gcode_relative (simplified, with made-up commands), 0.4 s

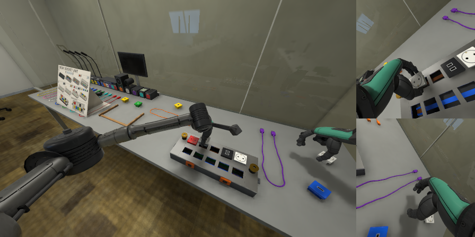R 495 -469 896, 0 0 -100, 98 21 0, 55, tips 15 12 124, 24 82 125, 7 82 125, -10 40 66, -22 39 59. L 531 -69 884, 2 3 -100, -94 34 -1, 40, tips 16 -20 124, 24 -75 126, 7 -75 125, -10 -44 56, -22 -42 50. Base. Head 5 29. Camera 160 9 1281, 79 8 -61, 9 -100 -1

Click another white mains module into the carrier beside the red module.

T1 G91 G1 X20.0 Y-95.5 Z-10.4 A-0.1 B0.0 C12.2 S55.3
T2 G91 G1 X0.0 Y0.0 Z0.0 A0.0 B0.0 C0.0 S24.6
